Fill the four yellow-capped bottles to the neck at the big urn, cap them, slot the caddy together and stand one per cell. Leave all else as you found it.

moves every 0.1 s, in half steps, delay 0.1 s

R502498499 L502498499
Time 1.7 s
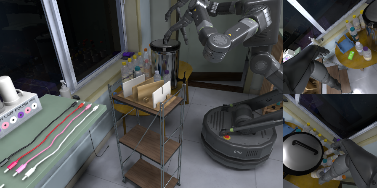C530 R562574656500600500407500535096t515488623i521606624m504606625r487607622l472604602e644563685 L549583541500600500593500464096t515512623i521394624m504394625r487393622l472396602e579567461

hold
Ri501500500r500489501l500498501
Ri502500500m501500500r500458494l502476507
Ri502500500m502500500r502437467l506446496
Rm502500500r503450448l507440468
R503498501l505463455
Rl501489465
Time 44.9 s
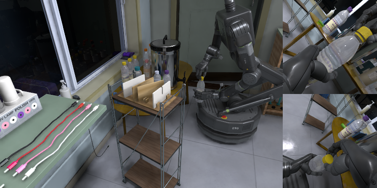C530 R613678612500600501417500444024t516528624i524567625m506566625r490541561l479540555e658658696 L607710620441500581581502559026t517480625i523427627m504452617r487446618l471410609e680653558

R500498500499378498500r500500497l500500498 L507498505500540500500
R501498502499378498500 L506498503498542501500
R500498500498376496500r499501498l500501498 L506498503498540501500
R498496501498376496500 L505498502498540501500
R500496500498376496500e400448456 L507498501499540498500
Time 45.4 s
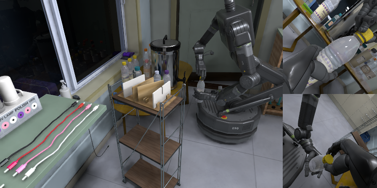C530 R613678612499600501511501401023t515528624i524567625m506566624r490541558l479540552e626645709 L610710622474499597597502526026t517480625i523427627m504452617r488447618l471410609e670653544

R500498500499378498500r500501499l500501499 L507498501499542498500
R502498499499378498500 L509500500500540500500
R502498499499382498500 L507500501498540501500
R502496499499396498500 L509498500498540501500
R503496501500426500500t499517495i499492498r500501499 L509498500500540500500
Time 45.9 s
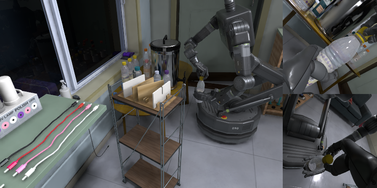C530 R613678612500600500586500449023t515528624i524567625m506566624r490542556l478542551e605634694 L613711622504499600600503496026t517480625i523427627m504452617r488447618l471410609e656652535

R501496502500462500500 L509498500500542500500
L508498498499542498500
L506498499497540499500
L506498499500532500500
L504500498500518500500
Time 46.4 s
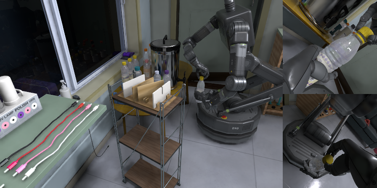C530 R613678612501600500599499489023t515528624i524567625m506566625r490543556l478542550e601631686 L616710622540500592592502460026t517480625i523427627m504452617r488447618l472410609e641650532

hold
hold
L501498502
hold
hold
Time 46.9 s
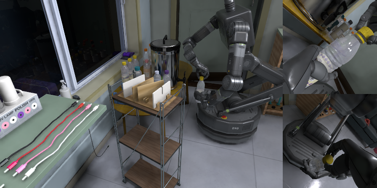C530 R613678612501600500599499489023t514528624i524567625m506566625r490543556l478542550e601631686 L617711621547500588588502453026t517480625i523427627m504452617r488447618l472410609e638650532

R503496501
L501498502
hold
R503498501 L501498502
hold
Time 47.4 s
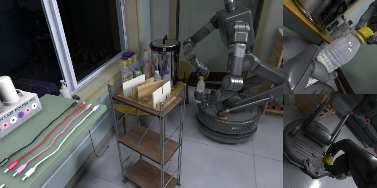C530 R613678612501600500599499489023t514528624i524567625m506566625r490543556l478542550e601631686 L617710621547500588588503453026t517480625i523427627m504452617r488447618l472410609e638650532

hold
Rt500508498i499496499m500496499
R503498501500506500500t500501500i500500501m500499500 L499498503500498500500
R503498501500532500500t500499500i500501500m500501500 L497498504500486500500
R501498502498564501500t500499500i500502500m500502500 L495498503500472500500
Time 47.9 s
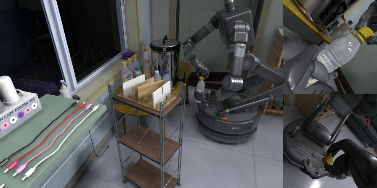C530 R613678612501600500599499488025t514527624i524567625m506566625r490543556l478542550e601631686 L617710621546500589589503454026t517480625i523427627m504452617r488447618l472410609e638650533

R501498502500594500500t500499500i500503500m500503500 L495498503499462498500
R501498502501612502500t501498500i500503500m500503500 L495498503499460498500
R503498501500620500500 L494498501499460498500
R503498501500624500500 L492498502500460500500
R503498501498622501500 L492498502500460500500i500502500
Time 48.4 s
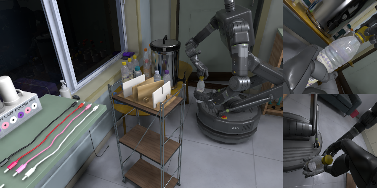C530 R613678612500600501571500430032t514524624i524571625m506570625r490543556l478542550e612638703 L615710622523500597597502477026t517480625i523427627m504452617r488447618l472410609e651651533

R500498500499624503500 L494498501500460500500
R502498499499622503500e619562503 L493498499502460499500
R500498500501622502500 L493498499500460500500
R500498500501624502500r500500501l500500501 L493498499499460498500e550504539
R500498500501622502500t500499500m500501500r500499504l500498504 L495498498499460498500
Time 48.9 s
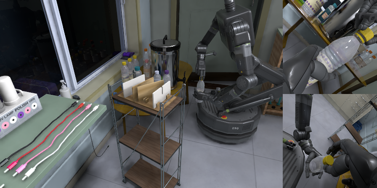C530 R613678612501600500468500405033t515523624i524571625m506570625r490543555l478542550e637651708 L611710622486499599599502514026t517480625i523427627m504452617r488447618l472410609e665653540

R500498500501610502500r500497505l501497504 L494498497500460500500
R500498500501592502500m501501500r500498506l500499504 L494500497500458500500
R500498500501558502500i500501500m501501500r500499503l500500502 L494500497500458500500
R501498502503526501500r500500502l500500502 L494498497500460500500
R499500503503506501500r500500502 L494498497500460500500
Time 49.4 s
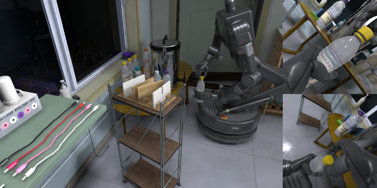C530 R613677612501600499409500458034t515522624i524571625m506571625r490540562l478540555e662659691 L608710621454500589589502546026t517480625i523427627m504452617r488447618l472410609e677653552

R500500500l501500502 L494498497500462500500
Rr500500502 L497500499500474500500
Rr500500502l500500502 L497500499
Rr500500502
hold
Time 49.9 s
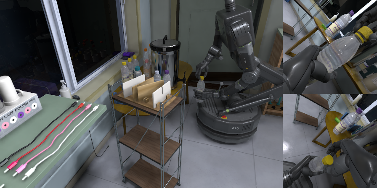C530 R613677612500600500408500461035t514522624i524572625m507572625r490540565l479540558e663659690 L606710620434500575575502566026t517480625i523427627m504452617r488447618l472410609e682653563

Rl501500501
hold
hold
R497500499 L499500498
R497502499
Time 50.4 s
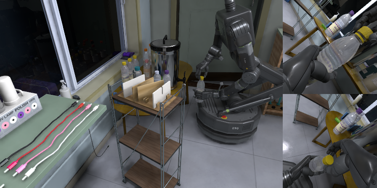C530 R613677612500600500408500461035t514522624i524572625m507572625r490540566l479539559e663659690 L606710620434500575575502566026t517480625i523427627m504452617r488447618l472410609e681653563

hold
hold
hold
Rt501505500i500494500m500495500
Rt501510500i500489500m500489500
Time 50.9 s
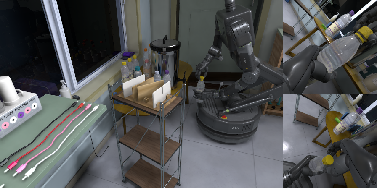C530 R613678612500600500408500461035t514522624i524572625m507572625r490540566l479539559e663659690 L606710620434500575575502566026t517480625i523427627m504452617r488447618l472410609e681653563

Rt501504500i500498500m500499500
Rt501510498i499498499m499498499r500500497l500500498
Rt501517495i499495498m499495497 L498498501
Rt501517495i499493498m500492497r500500497l500500497
R498496501500492500500t501517495i499490498m500490497r500500497 L501498502500508500500
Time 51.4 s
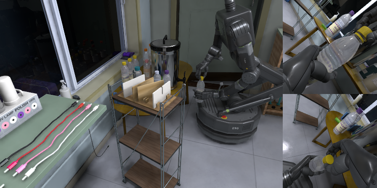C530 R613678612500600500408500461025t515528624i524567625m506568625r490540564l479539558e663659690 L606710620434500575575502566026t517480625i523427627m504452617r488447618l472410609e681653563

R498492501500476500500r500500497l501501498e473498521 L504498503500522500500
R498490501500450500500r500500497l501501498e447492546 L505498504500534500500
R499494498500420500500r500500497l500501498e418480568 L505500504500538500500
R500494500499400498500 L507502505500538500500
R500496500499392498500r500501497l500500498 L507502505500538500500
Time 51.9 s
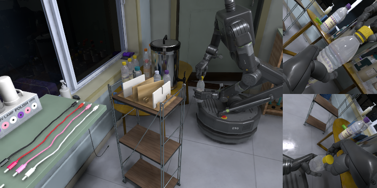C530 R613677612500600501419501442024t516528624i524566626m506567625r490540560l479540555e654657697 L607710621446500584584502554026t518480625i523427627m504452617r488447618l472410609e678653554

R500494500497390499500 L506500503500540500500
R500494500497386499500t500517495i499492498l500501498 L508500502500540500500
R500494500498386496500 L508500502501540502500
R498494501498388496500r499501499l500501499 L508502502500540500500
R499494498499388498500 L507500501498540501500
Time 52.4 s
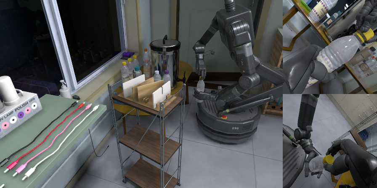C530 R613677612500600501505501400024t516528624i524566626m506567625r491541557l478541552e626645709 L610710622478499598598502522026t518480625i523427627m504452617r488447618l472410609e668653542

R499494498497390499500 L509500500498538501500
R501494497499388498500r500502499 L510500502500538500500m501505497
R502494499499388498500 L510500502500540500500
R502494499499394498500 L509500500500540500500
R502494499499406498500 L509500500500540500500
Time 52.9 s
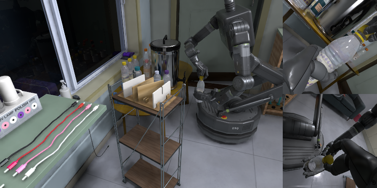C530 R613677612500600500583500444024t516528624i524566626m506567625r490543556l478542551e606634698 L613710623510499599599502490026t518480625i523427627m506452617r488447618l472410609e655652534

R502494499500430500500 L507500501500532500500
R502494499500462500500 L504500500
hold
L503498501498502501500
hold
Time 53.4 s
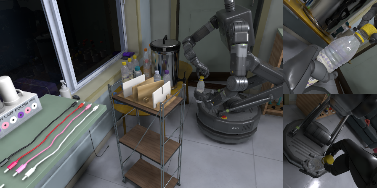C530 R613677612500600500599500490024t515528624i524566626m506567625r490543556l478542551e599629686 L615711622530499595595502470026t518480625i523427627m506452617r488447618l472410609e645651533

hold
hold
hold
R503498501 L501496502
hold
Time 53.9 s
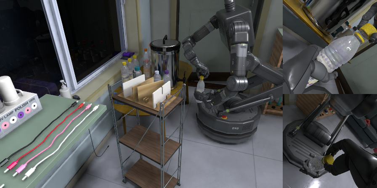C530 R613677612500600500599500489024t515528624i524566626m506567625r490543556l478542551e599629686 L615711622531500595595502469026t518480625i523427627m506452617r488447618l472410609e645651532

hold
R503498501 L501498502
hold
hold
R501486502t499517495i498492497
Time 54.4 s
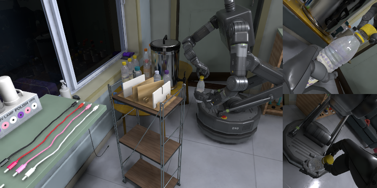C530 R613676612500600500599500489024t515528624i524566626m506567625r490543556l478542551e599629686 L615710622531500595595503469026t518480625i523427627m506452617r488447618l472410609e645651532

R501474502500502500500
R497466504499508503500
R494468506497514504500 L501500502499500498500
R488474511495524507500 L493508504497498495500
R484480513496530509500 L483518507494498489500
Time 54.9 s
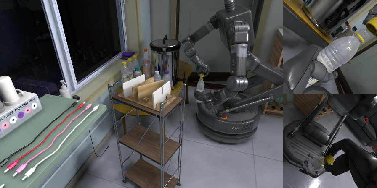C530 R613672612500600500599500486024t514528624i523565625m506568625r490543556l478542551e599628688 L615710622531500595595503469026t518480625i523427627m506452617r488447618l472410609e645651532

R483486516494536510500 L472528508491498482500
R482490514494538510500 L468536508487498480500
R482492514492540511500 L464540510485496476500
R481490515493540513500 L465542512485496476500
R481490515493540513500t502517495i499493498m500490496 L464540512487496475500
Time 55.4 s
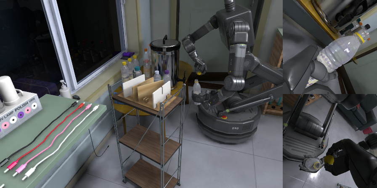C530 R608668615491600497591506460024t513528624i523565625m506568625r490543556l478542551e601628699 L610717624529502596595489471026t518480625i523427627m506452617r488447618l472410609e641652536

R481490515493538513500 L465538512488496477500
R482490514492538511500 L469534510487496480500
R482490514492538511500 L476526506490498485500
R481492515495540512500 L487514505
R481492515495540512500 L495504503498500496500
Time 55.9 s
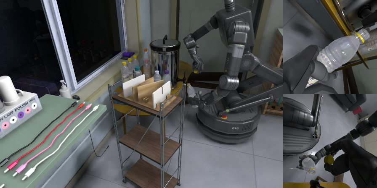C530 R602666619479598496570512429024t514528624i523566625m506567625r490543556l478542551e607629710 L601727627527507596591467477026t518480625i523427627m506452617r488447618l472410609e635653541

R480490513493540513500
R481490512493538513500
R481490512493538513500 L502498499
R481490512492540511500
R480490513492540511500
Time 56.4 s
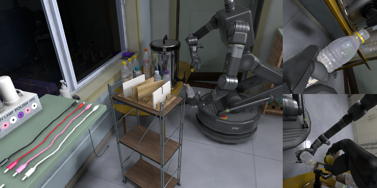C530 R597664622470595499545513412024t514528624i523566625m506567625r490543556l478542551e613631716 L600728627527508596591465477026t518480625i523427627m506452617r488447618l472410609e634653541

R481492515495540512500
R480492513495538512500
R481490512493538513500
R481490512493540513500
R481490512493540513500
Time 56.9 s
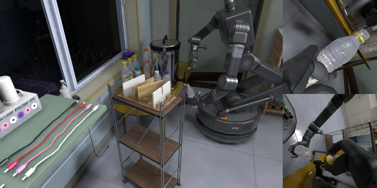C530 R591662626461592506509510401024t514528624i523566625m506567625r490543556l478542551e620635719 L600728627527508596591465477026t518480625i523427627m506452617r488447618l472410609e634653541

R481492510495540512500
R479492511495540512500
R481492510495538512500
R481490510495536512500
R485492510494530510500
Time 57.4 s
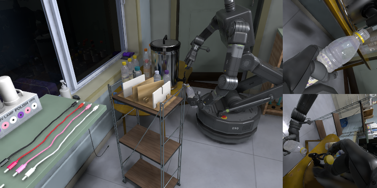C530 R586660629456588516474505403024t514528624i523566625m506567625r490543556l478542551e626641717 L600728627527508596591465477026t518480625i523427627m506452617r488447618l472410609e634653541

R489494508495524507500
R493496504498514505500
R498496501t503517495
hold
R501498502500500500500
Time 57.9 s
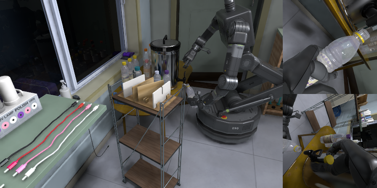C530 R583659631455587521458500409024t514528624i523566625m506567625r490543556l478542551e629644714 L600728627527508596591465477026t518480625i523427627m506452617r488447618l472410609e634653541

hold
R498502501 L496498502
R495510503 L489498506
R491518505 L480498509499500503500
R487524505t500518494 L474498511500500504500
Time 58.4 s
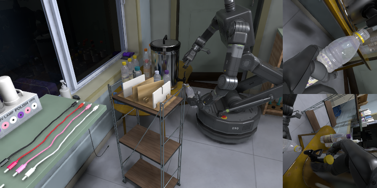C530 R583660631455587521458500409024t516528624i523566625m506567625r490543556l478542551e629644714 L600728627527508596591465477026t518480625i523427627m506452617r488447618l472410609e634653542

R485526506 L472498511
R485526506 L476496510
R488524507 L482498505501498502500
R489522506 L491498505
R491516505
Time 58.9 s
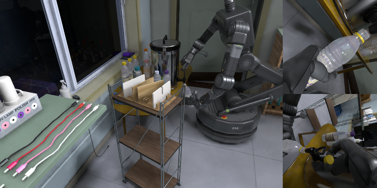C530 R579666632455587521458500409024t515528624i523566625m506567625r490543556l478542551e631644716 L594728629527508596592467477026t518480625i523427627m506452617r488447618l472410609e630654546

hold
hold
hold
hold
hold
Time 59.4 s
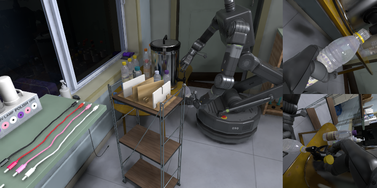C530 R578669633455587521458500409024t515528624i523566625m506567625r490543556l478542551e632644717 L593728630526507596592468478026t518480625i523427627m506452617r488447618l472410609e630654546

L502498499
hold
L502498499
hold
hold
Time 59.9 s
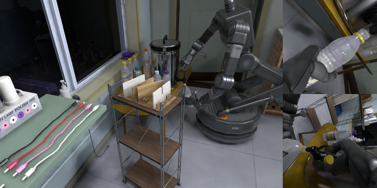C530 R578669633455587521458500409024t515528624i523566625m506567625r490543556l478542551e632644717 L593728630526508596592468478026t518480625i523427627m506452617r488447618l472410609e630654546

R511498494
R519496490
R528498485
R533500485
R535506484
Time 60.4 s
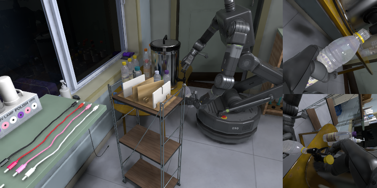C530 R580669632455587521458500409024t515528624i523566625m506567625r490543556l478542551e633645716 L593728630526508596592468478026t518480625i523427627m506452617r488447618l472410609e630654546

R534510487
R531512486
R529514487
R529510487t500519495m500490496
R532506488
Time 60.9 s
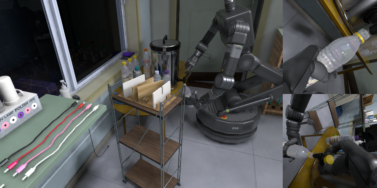C530 R588671628455587521458500409024t515528624i523566625m506567625r490543556l478542551e637648713 L593728630526508596592468478026t518480625i523427627m506452617r488447618l472410609e630654546

R539504484
R544506481e518514483
R548512479e521514484
R543518482
R524526490
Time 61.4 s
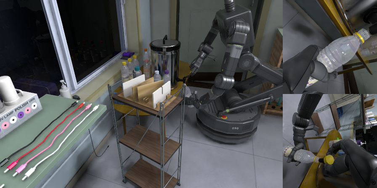C530 R597674623455587521458500409024t514528624i523566625m507567625r490543556l478542551e642651709 L593728630526507596592468478026t518480625i523427627m506452617r488447618l472410609e630654546

R504530498
R489530506
R489528508
R492516506
R496506502
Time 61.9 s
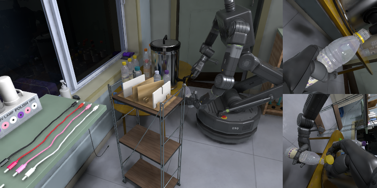C530 R599681623455587521458500409024t514528624i523566625m507567625r490543556l478542551e645652710 L593728630526507596592468478026t518480625i523427627m506452617r488447618l472410609e630654546

hold
hold
hold
hold
Rt502519494m499489496
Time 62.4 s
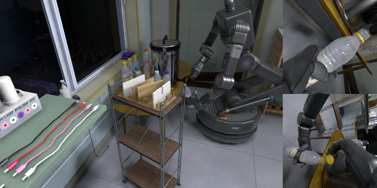C530 R598682623455587521458500409024t514528624i523566625m507567625r490543556l478542551e645652710 L593728630526507596592468478026t518480625i523427627m506452617r488447618l472410609e630654546

hold
hold
hold
hold
hold
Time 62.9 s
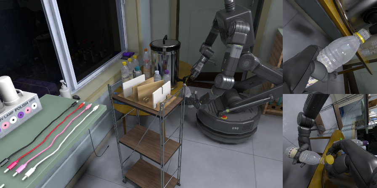C530 R598682623455587521458500409024t515528624i523566625m506567625r490543556l478542551e645652710 L593728630526507596592468478026t518480625i523427627m506452617r488447618l472410609e630654546

hold
hold
hold
hold
hold
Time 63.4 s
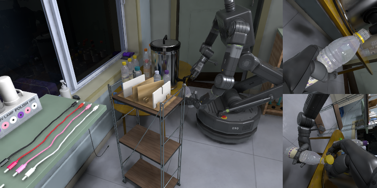C530 R598682623455587521458500409024t515528624i523566625m506567625r490543556l478542551e645652710 L593728630526507596592468478026t518480625i523427627m506452617r488447618l472410609e630654546

hold
hold
hold
hold
hold
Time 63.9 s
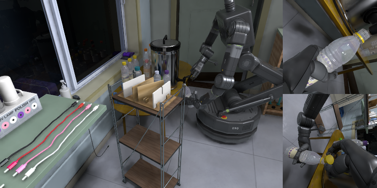C530 R598682623455587521458500409024t515528624i523566625m506567625r490543556l478542551e645652710 L593728630526507596592468478026t518480625i523427627m506452617r488447618l472410609e630654546

hold
hold
hold
hold
hold
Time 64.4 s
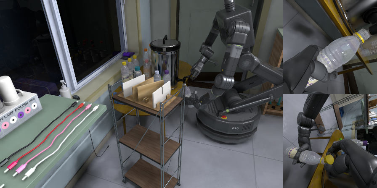C530 R598682623455587521458500409024t515528624i523566625m506567625r490543556l478542551e645652710 L593728630526507596592468478026t518480625i523427627m506452617r488447618l472410609e630654546

hold
hold
hold
hold
hold
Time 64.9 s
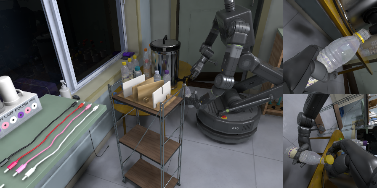C530 R598682623455587521458500409024t515528624i523566625m506567625r490543556l478542551e645652710 L593728630526507596592468478026t517480625i523427627m506452617r488447618l472410609e630654546

hold
hold
hold
Ri499494499
hold
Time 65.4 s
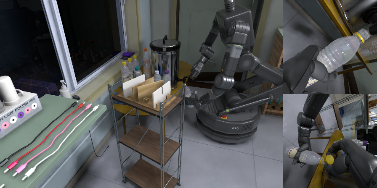C530 R598682623455587521458500409024t515528624i523566625m506567625r490543556l478542551e645652710 L593728630526507596592468478026t517480625i523427627m506452617r488447618l472410609e630654546

hold
hold
hold
hold
hold
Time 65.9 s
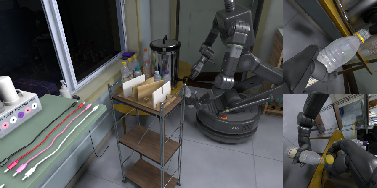C530 R598682623455587521458500409024t515528624i524566625m506567625r490543556l478542551e645652710 L593728630526507596592468478026t517480625i523427627m506452617r488447618l472410609e630654546

hold
hold
hold
hold
hold
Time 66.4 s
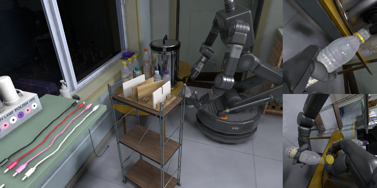C530 R598682623455587521458500409024t515528624i524566625m506567625r490543556l478542551e645652710 L593728630526507596592468478026t517480625i523427627m506452617r488447618l472410609e630654546

hold
hold
hold
hold
hold
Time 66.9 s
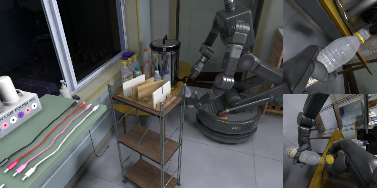C530 R598682623455587521458500409024t515528624i524566625m506567625r490543556l478542551e645652710 L593728630526507596592468478026t517480625i523427627m506452617r488447618l472410609e630654546

hold
hold
hold
hold
Rt500519494i499493498
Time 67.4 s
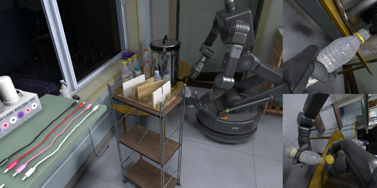C530 R598682623455587521458500409024t515528624i524566625m506567625r490543556l478542551e645652710 L593728630526507596592468478026t517480625i523427627m506452617r488447618l472410609e630654546

hold
hold
hold
hold
hold
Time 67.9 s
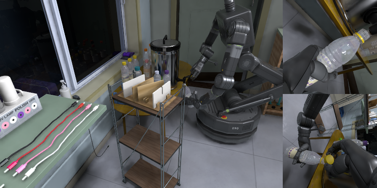C530 R598682623455587521458500409023t514528624i524566625m506567625r490543556l478542551e645652710 L593728630526507596592468478026t517480625i523427627m506452617r488447618l472410609e630654546

hold
hold
hold
hold
hold
